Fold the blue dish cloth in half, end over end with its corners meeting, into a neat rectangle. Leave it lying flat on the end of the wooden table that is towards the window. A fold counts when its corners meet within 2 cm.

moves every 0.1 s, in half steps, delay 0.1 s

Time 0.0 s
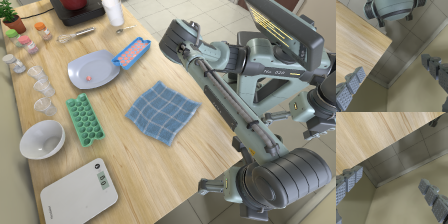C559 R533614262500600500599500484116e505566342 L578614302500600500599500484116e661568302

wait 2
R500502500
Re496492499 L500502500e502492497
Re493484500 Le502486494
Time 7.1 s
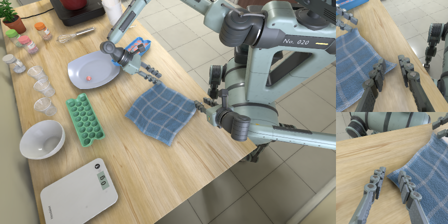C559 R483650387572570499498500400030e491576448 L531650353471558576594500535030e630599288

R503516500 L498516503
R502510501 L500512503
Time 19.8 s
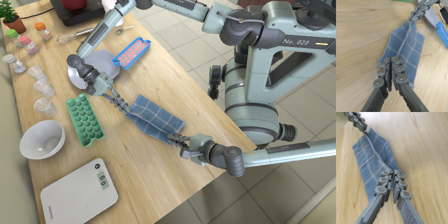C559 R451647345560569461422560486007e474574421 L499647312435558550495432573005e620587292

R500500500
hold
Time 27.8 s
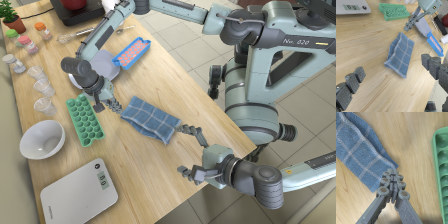C559 R445644341517598506402517495000e471576414 L503621294436558550495432573116e622575292

R497520498
R492516497
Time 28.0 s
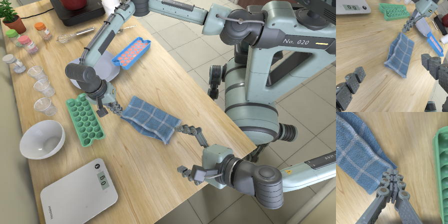C559 R445647341515599509401515495000e471577413 L504621294436558550495432573116e622575292

R492516497
R495518497
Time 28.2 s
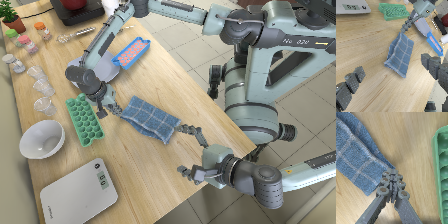C559 R444648341515599508401515495000e470577412 L503621294436558550495432573116e622575292

R497516498
R498514499
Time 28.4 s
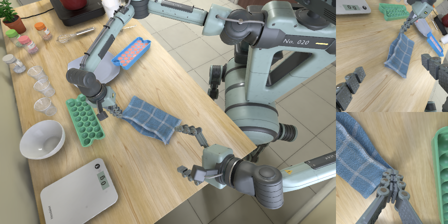C559 R444650340515599508401515495000e470578412 L503621294436558550495432573116e622575292

R498512499
R498508499
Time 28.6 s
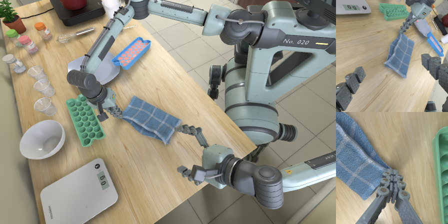C559 R444651340515599508401515495000e470578411 L504621294436558550495432573116e622575292

hold
hold
R500496500
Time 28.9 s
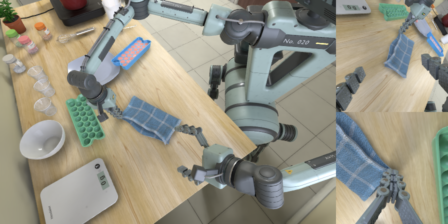C559 R444651340515599508401515495000e470578411 L504621294436558550495432573116e622575292

R500484500500500500520
R498468499
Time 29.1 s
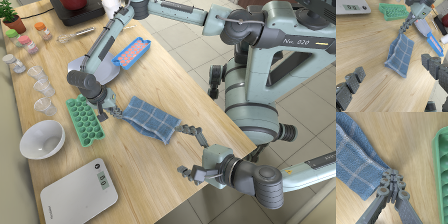C559 R444649340515599508401515495000e470578412 L503621294436558550495432573116e622575292

R495450497500500500540
R491438496500500500540
